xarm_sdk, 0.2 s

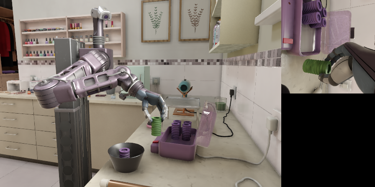R 350 -442 149, 21 -58 -79, 94 34 -1, 29, tips 13 20 104, 17 61 105, 3 61 105, -10 55 102, -23 57 92. Camera 320 -1106 339, -3 99 -15, 100 3 0
arm.set_servo_cartesian([350.3, -442.5, 149.0, -179.5, 38.2, 110.2])
arm.set_gripper_position(301)
arm.move_thumb(12.7, 20.3, 104.2)
arm.move_index(17.3, 61.5, 105.3)
arm.move_middle(3.0, 61.2, 105.4)
arm.move_ring(-10.4, 55.0, 102.5)
arm.move_little(-23.4, 56.9, 92.0)

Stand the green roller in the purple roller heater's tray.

arm.set_servo_cartesian([400.4, -424.4, 142.8, -179.6, 38.2, 119.1])
arm.set_gripper_position(146)
arm.move_thumb(13.7, 34.3, 100.4)
arm.move_index(17.0, 52.1, 103.3)
arm.move_middle(3.3, 56.1, 104.2)
arm.move_ring(-10.5, 55.0, 102.5)
arm.move_little(-23.4, 56.7, 92.0)
